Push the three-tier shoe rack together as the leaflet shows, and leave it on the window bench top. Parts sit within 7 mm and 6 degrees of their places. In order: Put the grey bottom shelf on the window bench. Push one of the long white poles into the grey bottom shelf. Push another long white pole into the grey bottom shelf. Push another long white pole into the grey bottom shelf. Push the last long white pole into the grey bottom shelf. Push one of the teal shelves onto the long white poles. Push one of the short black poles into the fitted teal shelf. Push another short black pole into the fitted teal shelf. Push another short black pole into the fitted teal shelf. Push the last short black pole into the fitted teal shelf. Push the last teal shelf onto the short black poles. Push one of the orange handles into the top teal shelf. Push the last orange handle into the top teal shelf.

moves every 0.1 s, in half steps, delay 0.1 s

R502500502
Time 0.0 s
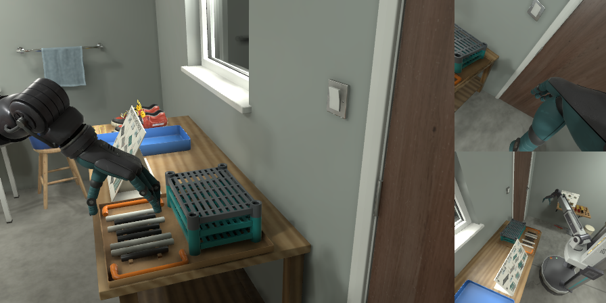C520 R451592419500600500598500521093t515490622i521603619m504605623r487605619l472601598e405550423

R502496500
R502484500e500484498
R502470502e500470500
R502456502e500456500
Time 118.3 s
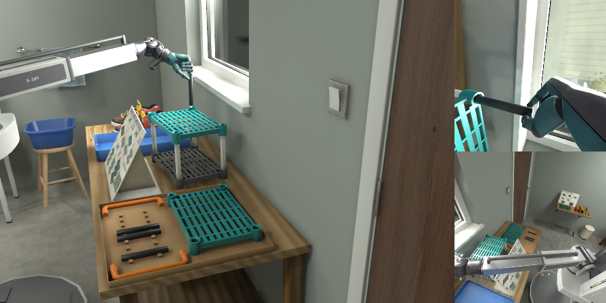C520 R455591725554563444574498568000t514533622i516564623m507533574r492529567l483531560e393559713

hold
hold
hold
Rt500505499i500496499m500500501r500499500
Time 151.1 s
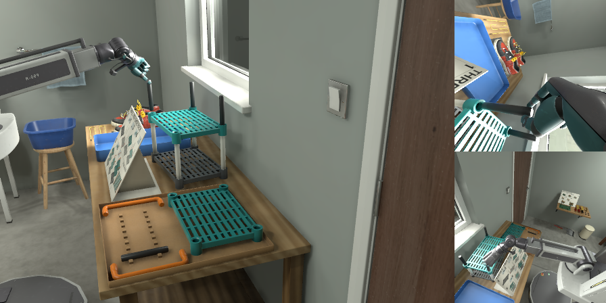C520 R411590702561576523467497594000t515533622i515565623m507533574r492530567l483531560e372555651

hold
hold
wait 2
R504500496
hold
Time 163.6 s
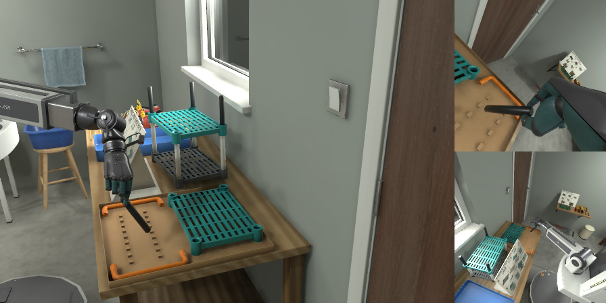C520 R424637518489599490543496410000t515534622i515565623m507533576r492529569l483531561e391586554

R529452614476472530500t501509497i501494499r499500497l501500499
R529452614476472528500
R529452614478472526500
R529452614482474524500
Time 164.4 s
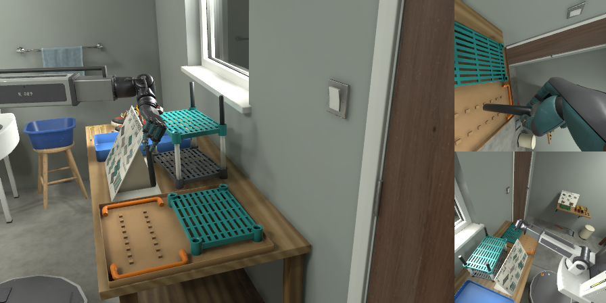C520 R434616563466581453576493435000t515534622i516565623m507532573r492529566l483531559e403574602

R525450610492480512500
R525450610494484508500
R523450610498488504500
R521450606502492500500
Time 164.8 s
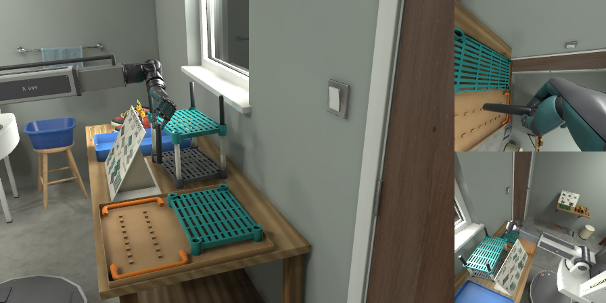C520 R440604589467574441586497449000t515534622i516565623m507532573r492529566l483531559e407567624

R521450606506494498500
R521450606506494498500
R523450606506494498500
R521458598506494496500
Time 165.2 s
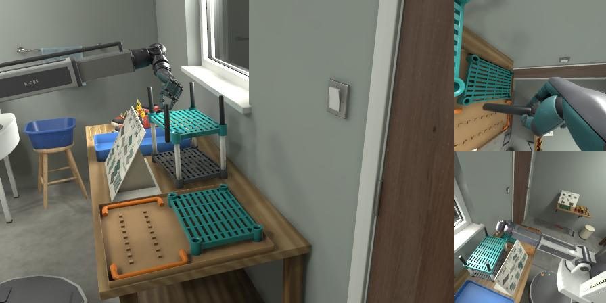C520 R444593613472575441589497454000t515534622i516565623m507532573r492529566l483531559e410557643

R517478578504494496500
R511500556
R506514528502498500500
R504518510
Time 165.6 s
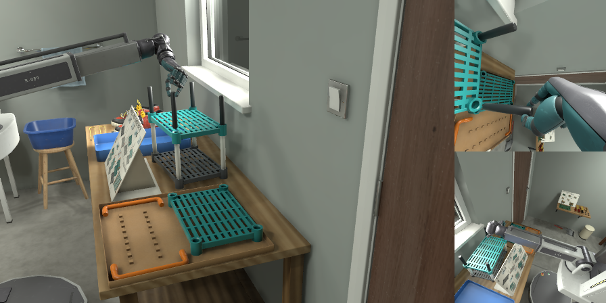C520 R447588629475577441590496457000t515534622i516565623m507532573r492529566l483531559e412551657

R502512498
R502504496
hold
hold
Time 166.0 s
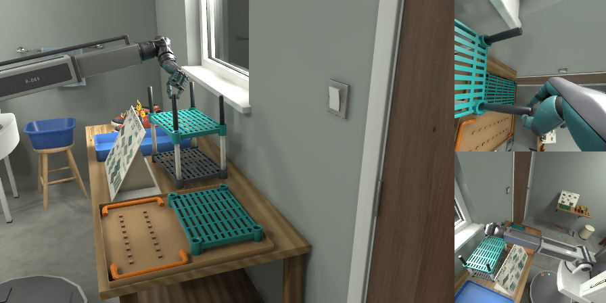C520 R448590632476577442591497458000t515534622i516565623m507532573r492529566l483531559e412553658

hold
Rt502510497m500500499r500501498
hold
R502500496
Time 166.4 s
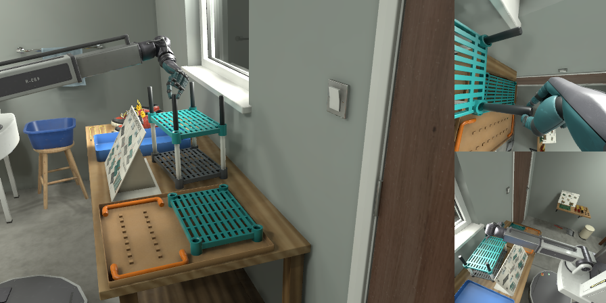C520 R448590632476578442591497458000t516534622i516565623m507532573r492529566l483531559e412553658

hold
R500500496
hold
hold
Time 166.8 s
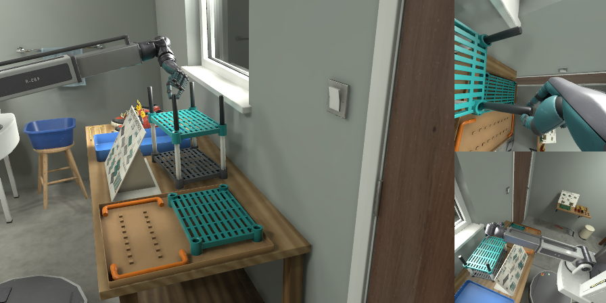C520 R448590632476578442591497458000t516535622i516565623m507533573r492529566l483531559e412553658

R500500496492500502500
R498500494484500504500
R500500494488500504500
hold
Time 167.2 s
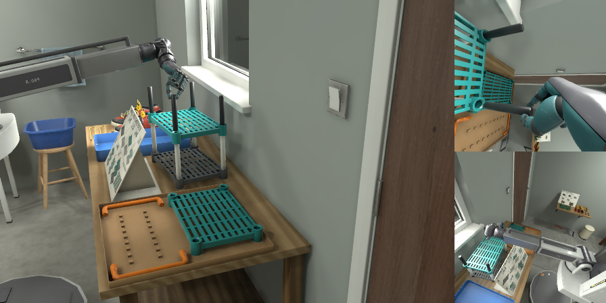C520 R447590631474573436591495458000t516535622i516565623m507533573r492529566l483531559e412555659

hold
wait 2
R500504502
R500508504
R500510502
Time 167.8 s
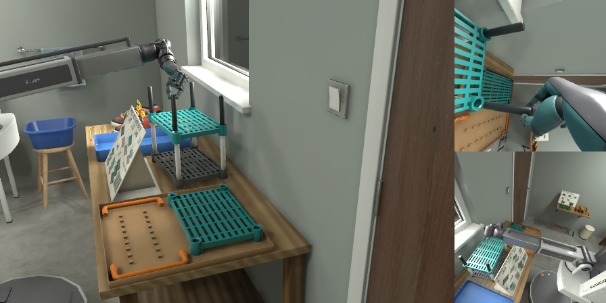C520 R447591631474572436591495458000t516535622i516565623m507533573r492529566l483531559e412556660

R502512500
R502516498
R502518498
R500516498
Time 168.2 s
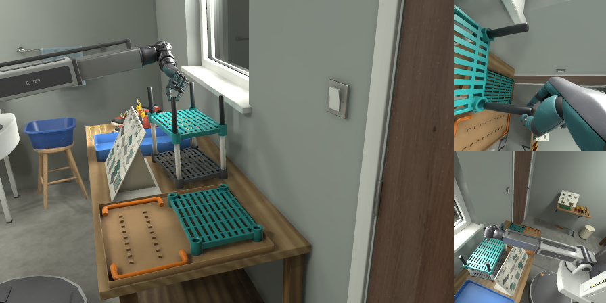C520 R447593631474572436591495458000t516535622i516565623m507533573r492529566l483531559e412558661

hold
R502502498
hold
hold
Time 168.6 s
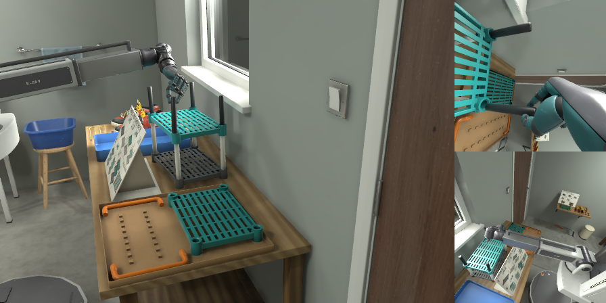C520 R447595632474572436591495458000t515535622i515565623m507533573r492529566l483531559e412560661

hold
R502496498
R502492498
R502486496
R500484496
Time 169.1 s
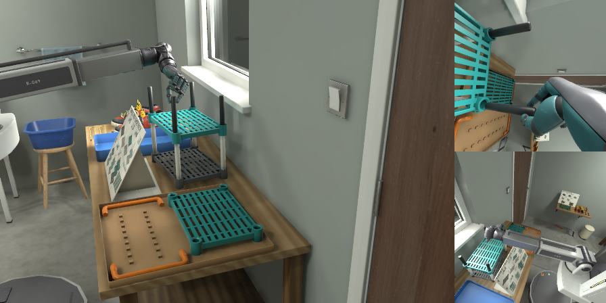C520 R447594632474572436591495458000t516535622i516565623m507533573r492529566l483531559e412559661

R500490498
hold
hold
R502500498
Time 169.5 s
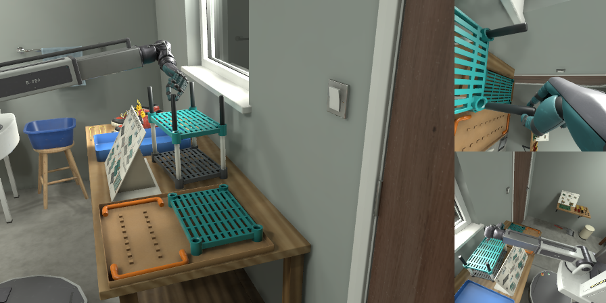C520 R447592632474572436591495458000t516535622i516565623m507533573r492529566l483531559e412557661

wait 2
R502498494514500500500
R502498490528500502500
R502500486534500502500
R502500486534500502500
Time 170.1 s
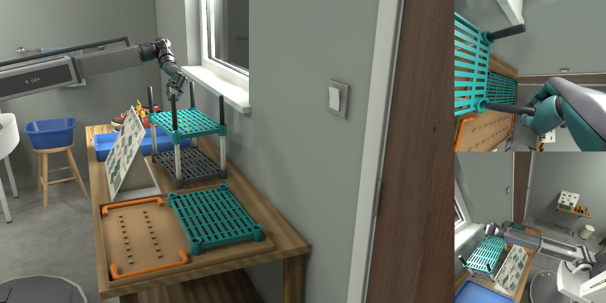C520 R447592631474578443591500458000t516535622i516565623m507533573r492529566l483531559e412554657

R502498490522500500500
R502498496
hold
hold
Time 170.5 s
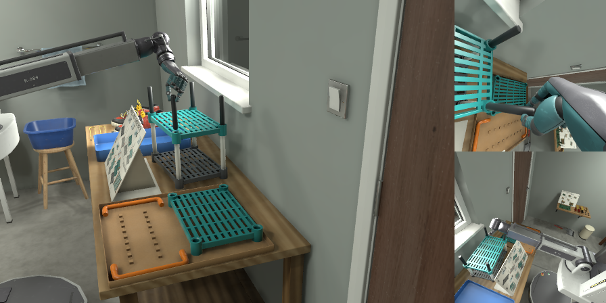C520 R447592630474586457591507458000t516535622i516565623m507533573r492529566l483531559e412549649

Rt500509496
hold
hold
R502502502486500502500
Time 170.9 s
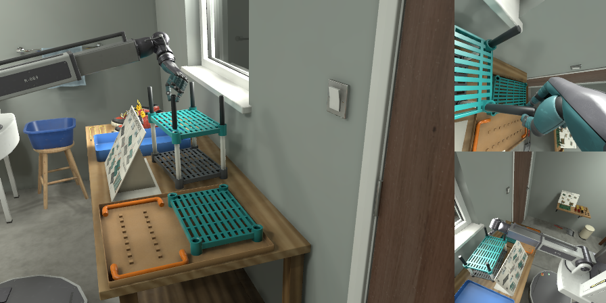C520 R447592630474586457591507458000t516535622i516565623m507533573r492529566l483531559e412549649

R504504506474500502500
R504504506478500500500
R502502500
hold
